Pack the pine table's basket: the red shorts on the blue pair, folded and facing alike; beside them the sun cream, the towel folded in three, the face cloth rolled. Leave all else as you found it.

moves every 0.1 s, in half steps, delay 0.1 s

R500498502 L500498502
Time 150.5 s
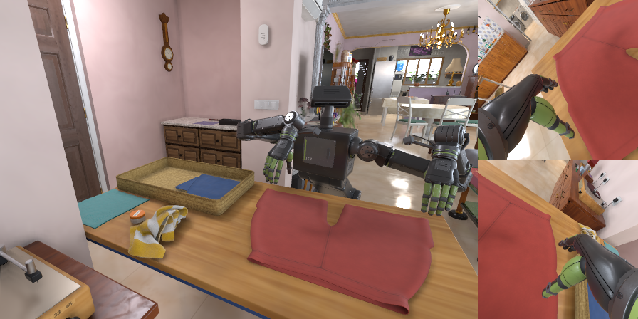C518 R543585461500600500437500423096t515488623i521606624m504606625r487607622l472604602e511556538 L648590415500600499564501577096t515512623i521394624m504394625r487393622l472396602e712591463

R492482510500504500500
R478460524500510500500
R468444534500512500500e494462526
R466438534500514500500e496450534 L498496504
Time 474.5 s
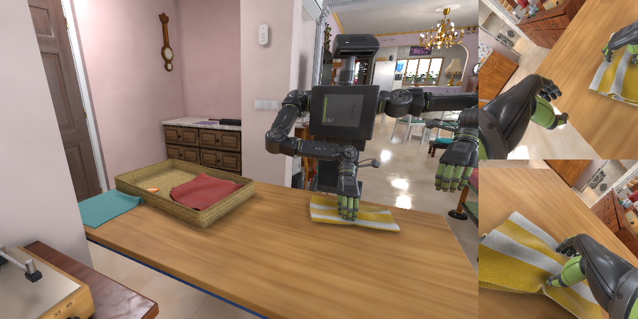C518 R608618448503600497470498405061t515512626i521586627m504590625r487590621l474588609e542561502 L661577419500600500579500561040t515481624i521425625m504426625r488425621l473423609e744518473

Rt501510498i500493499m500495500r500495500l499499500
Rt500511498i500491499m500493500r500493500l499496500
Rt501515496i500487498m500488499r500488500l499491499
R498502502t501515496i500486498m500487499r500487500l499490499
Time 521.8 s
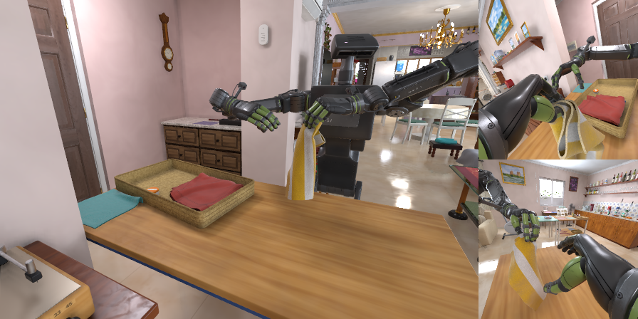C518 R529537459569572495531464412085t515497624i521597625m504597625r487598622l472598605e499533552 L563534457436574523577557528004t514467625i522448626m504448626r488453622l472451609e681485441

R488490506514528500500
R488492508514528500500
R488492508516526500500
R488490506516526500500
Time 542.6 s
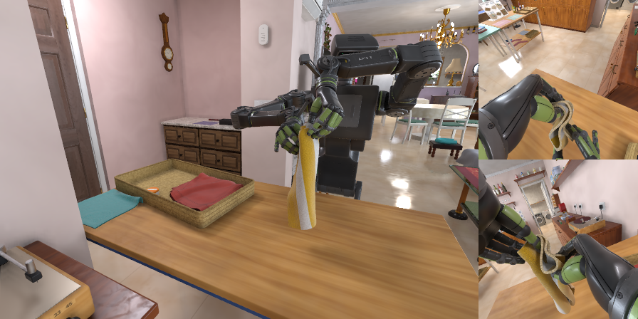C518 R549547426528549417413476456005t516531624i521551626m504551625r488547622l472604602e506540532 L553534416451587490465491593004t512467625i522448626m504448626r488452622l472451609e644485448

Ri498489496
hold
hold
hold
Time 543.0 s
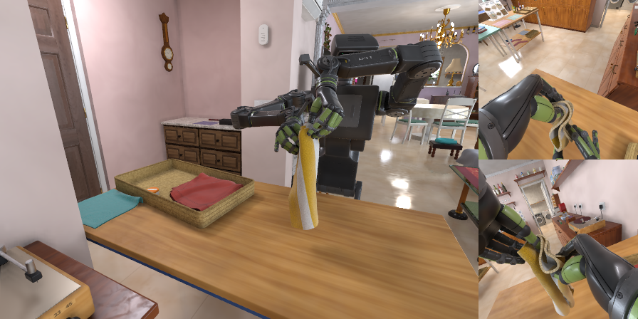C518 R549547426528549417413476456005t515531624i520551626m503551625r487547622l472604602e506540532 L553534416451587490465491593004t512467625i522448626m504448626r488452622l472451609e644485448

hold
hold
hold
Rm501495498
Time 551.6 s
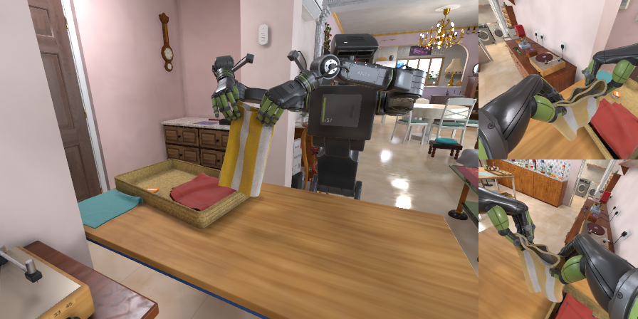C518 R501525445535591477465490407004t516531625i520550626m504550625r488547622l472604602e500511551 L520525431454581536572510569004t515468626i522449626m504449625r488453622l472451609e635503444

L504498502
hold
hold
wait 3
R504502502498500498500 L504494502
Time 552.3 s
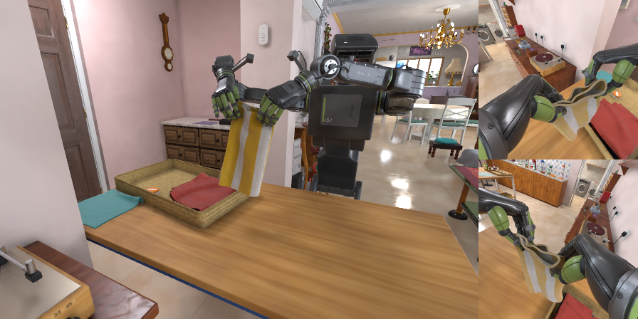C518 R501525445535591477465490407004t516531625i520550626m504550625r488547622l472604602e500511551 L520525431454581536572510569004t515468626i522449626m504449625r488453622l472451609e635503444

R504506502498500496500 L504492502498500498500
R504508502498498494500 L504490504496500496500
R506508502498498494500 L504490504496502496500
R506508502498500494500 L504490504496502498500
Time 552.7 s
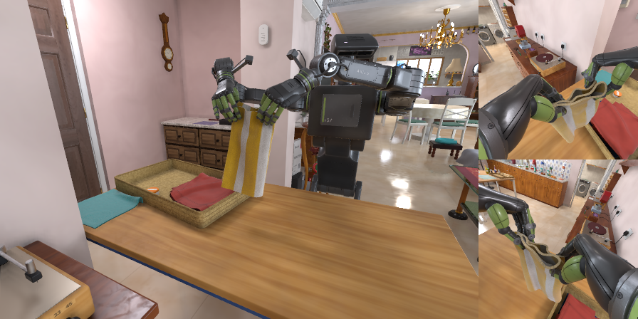C518 R502526445537590476465490407004t516531625i520550626m504550625r488547622l472604602e499512551 L520524431455582535572510569004t515468626i522449626m504449625r488453622l472451609e634502445

R506506500498500494500 L504490504498500498500
hold
hold
hold
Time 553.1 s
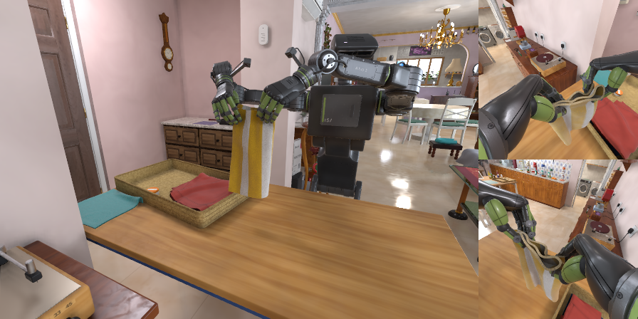C518 R502528445541588475465490407004t516531625i520550626m504550625r488547622l472604602e499514552 L520523432456583534572510568004t515468626i522449626m504449625r488453622l472451609e633501446

hold
hold
hold
B500499500
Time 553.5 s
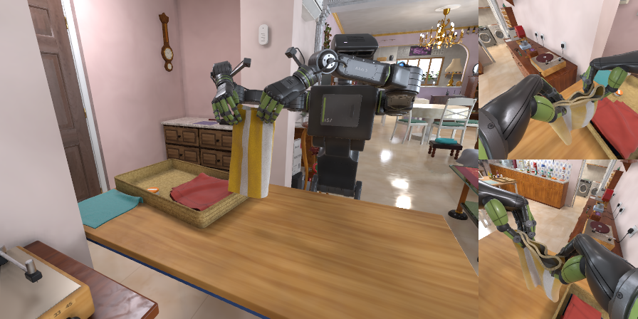C518 R502528445541588475465490407004t516531625i520550626m504550625r488547622l472604602e499514552 L520523432456583534572510568004t515468626i522449626m504449625r488453622l472451609e633501446

B499495500
R502498502 B499490500
B499485500
B499480500
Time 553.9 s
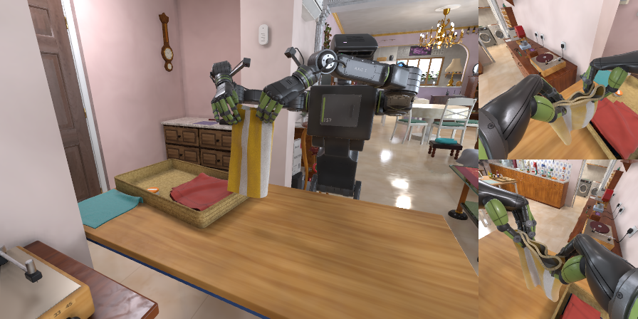C518 R501528446541588475465490407004t516531625i520550626m504550625r488547622l472604602e497514553 L519523433456583534572510568004t515468626i522449626m504449625r488453622l472451609e631501447

B498474501
L502498502 B498469501
B498465500
B497461500
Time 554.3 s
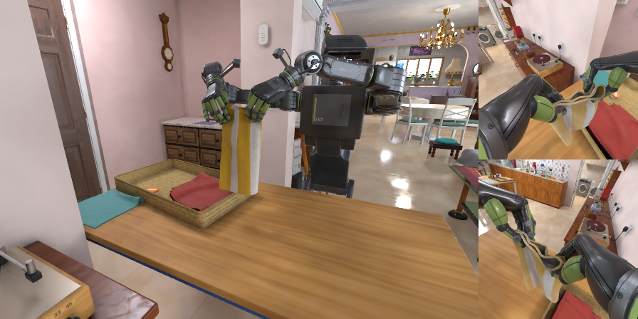C518 R491528452541588475465490407004t516531625i520550626m504550625r488547622l472604602e488514559 L509523438456583534572510568004t515468626i522449626m504449625r488453622l472451609e622501453

B497458501
B497454501
B497450500
B496447501
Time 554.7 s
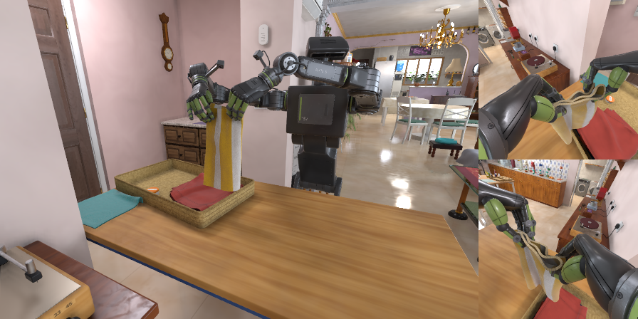C518 R476528461541588475465490407004t516531625i520550626m504550625r488547622l472604602e473514568 L494523448456583534572510568004t515468626i522449626m504449625r488453622l472451609e607501463

B496445501
B496443501
B496442500
B496441501
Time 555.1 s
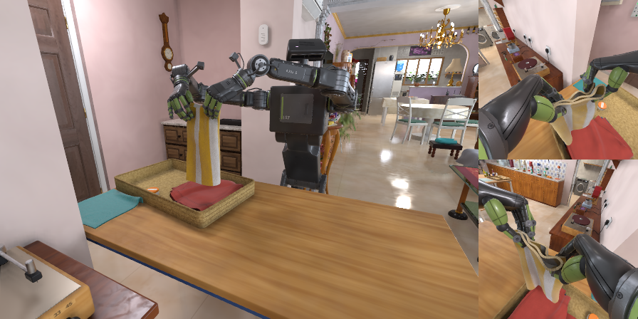C518 R455528474541588475465490407004t516531625i520550626m504550625r488547622l472604602e452514580 L473523460456583534572510569004t515468626i522449626m504449625r488453622l472451609e587501475

B496440501
B496439501
B496440501
B496441501
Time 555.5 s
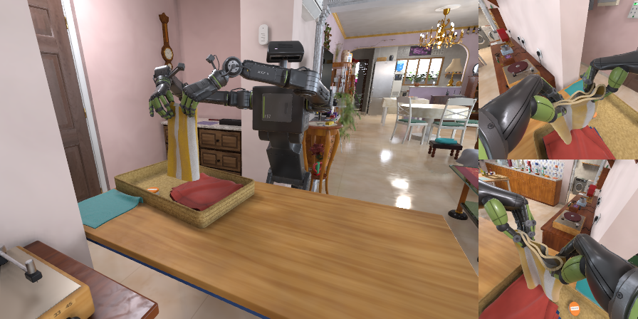C518 R434528487541588475466490407004t516531625i520550626m504550625r488547622l472604602e430514594 L452523474456583534572510569004t515468626i522449626m504449625r488453622l472451609e565501489

B496442500
B496443500
B496445501
B496449501
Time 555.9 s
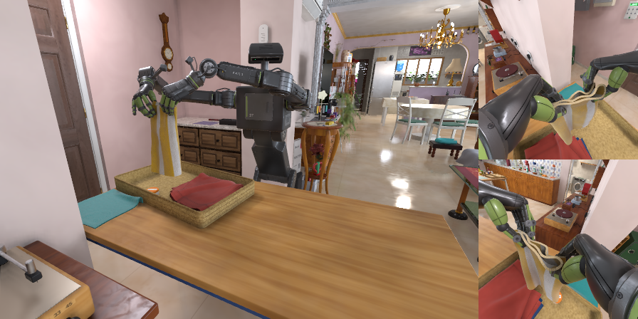C518 R412528500541588475466490407004t516531625i520550626m504550625r488547622l472604602e408514607 L430523487456583534572510569004t515468626i522449626m504449625r488453622l472451609e543501502

B497451501
B497454501
B497458501
B497463500
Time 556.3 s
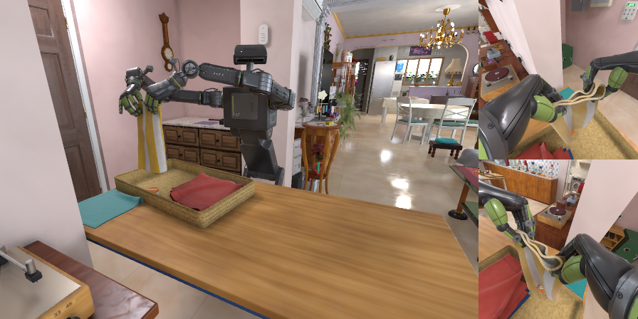C518 R394528511541588475466490407004t516531625i520550626m504550625r488547622l472604602e389514618 L412523498456583533571510569004t515468626i522449626m504449625r488453622l472451609e525501513

B498466500
B498471500
B498476500
B498481500
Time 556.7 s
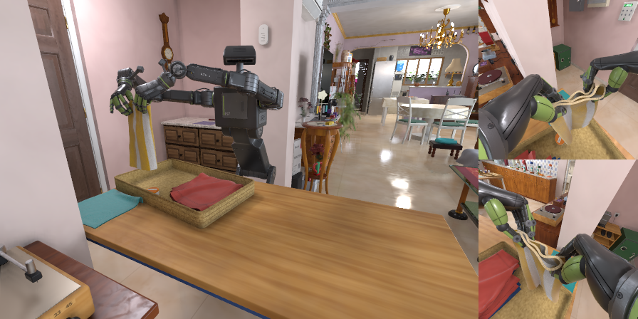C518 R381528519541588475466490406004t516531625i520550626m504550625r488547622l472604602e377514625 L399523506456583533571510569004t515468626i522449626m504449625r488453622l472451609e513501521

B499486501
B500491501
hold
hold
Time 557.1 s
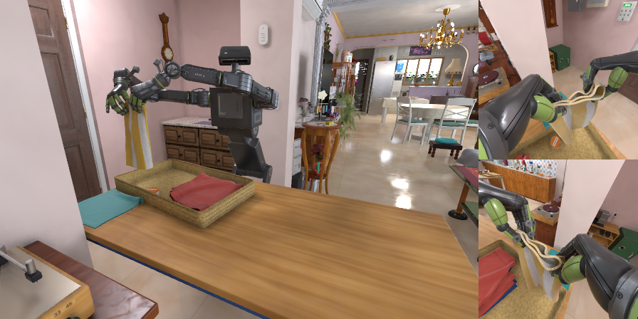C518 R375528522541588475466490406004t516531625i520550626m504550625r488547622l472604602e371514628 L393523509456583533571510569004t515468626i522449626m504449625r488453622l472451609e507501524

hold
hold
hold
hold
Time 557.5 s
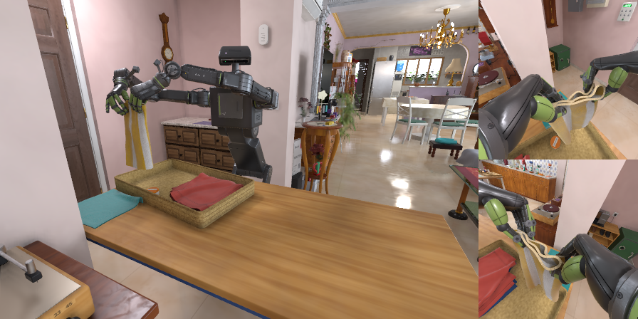C518 R376528521541588476466490406004t516531625i520550626m504550625r488547622l472604602e371514628 L394523508456583534571510569004t515468626i522449626m504449625r488453622l472451609e507501524

hold
hold
hold
hold
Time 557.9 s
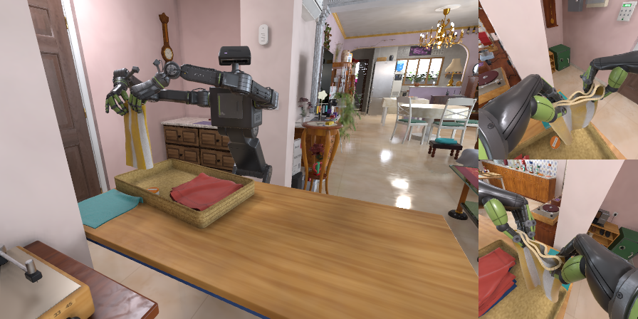C518 R375528522541588475466490406004t516531625i520550626m504550625r488547622l472604602e371514629 L393523509456583533571510569004t515468626i522449626m504449625r488453622l472451609e507501525

hold
hold
hold
hold
hold
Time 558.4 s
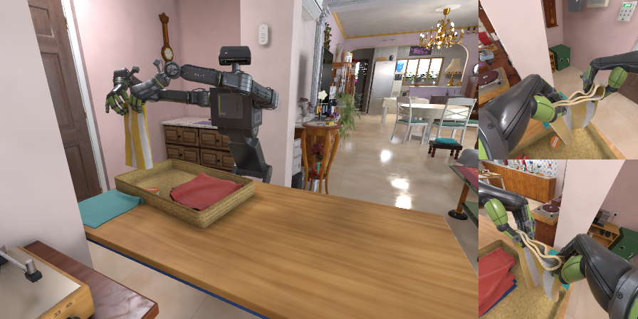C518 R375528522541588475466490406004t516531625i520550626m504550625r488547622l472604602e371514629 L393523509456583533571510569004t515468626i522449626m504449625r488453622l472451609e507501525

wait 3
B502499500
B511496499
B522492498
B530488498
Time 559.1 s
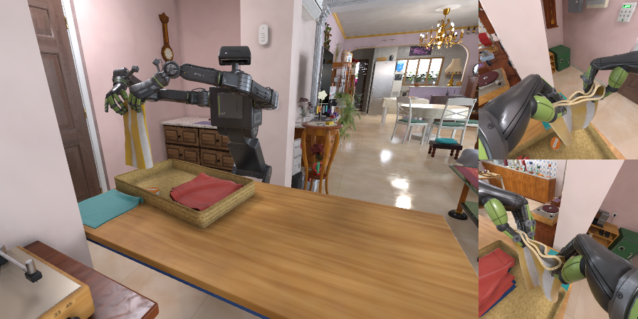C518 R374527521541588475466489407004t516531625i520550626m504550625r488547622l472604602e369514627 L392522508455583533571511569004t515468626i522449626m504449625r488453622l472451609e505501523

B531488498
B523491498
B511496499
hold
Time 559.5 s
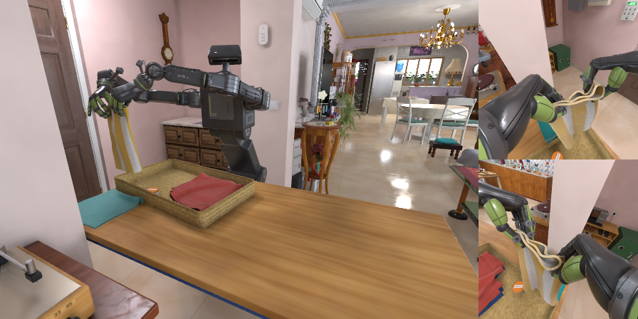C518 R361530511542588476465491407004t516531625i520550626m504550625r488547622l472604602e360514619 L379525498457583534572509569004t515468626i522449626m504449625r488453622l472451609e494502515

hold
hold
hold
hold
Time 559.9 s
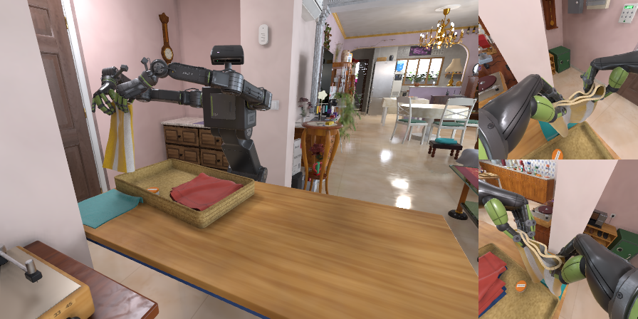C518 R365527514540588475466489407004t516531625i520550626m504550625r488547622l472604602e360514620 L383522501456583533572511569004t515468626i522449626m504449625r488453622l472451609e496501514

hold
hold
hold
hold
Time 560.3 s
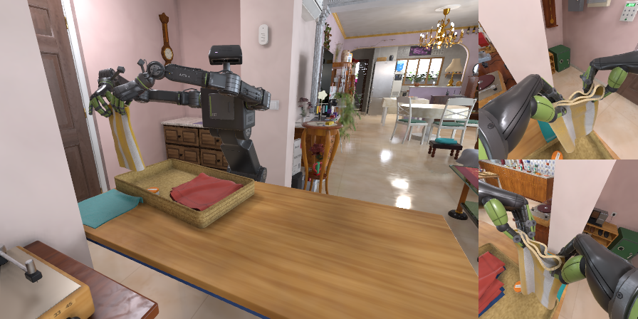C518 R363528512541588475466490407004t516531625i520550626m504550625r488547622l472604602e360514619 L381523499456583534572510569004t515468626i522449626m504449625r488453622l472451609e494501514

hold
hold
hold
R502500500
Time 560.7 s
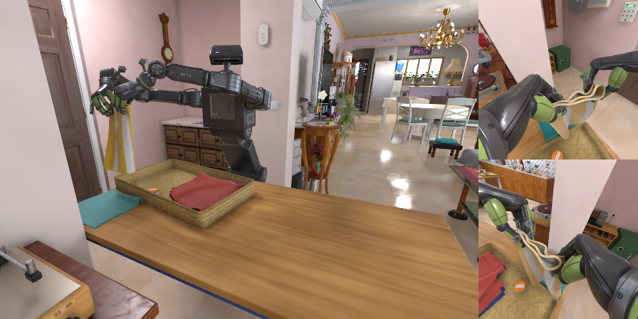C518 R363528513541588475466490407004t516531625i520550626m504550625r488547622l472604602e360514619 L381523499456583534572510569004t515468626i522449626m504449625r488453622l472451609e495501515

R504504502 L504504504500502500500
R506518506502500500500 L504516506500506500500
R504530508502502500500 L504526508502510498500
R502534508502502500500 L504530508502512498500
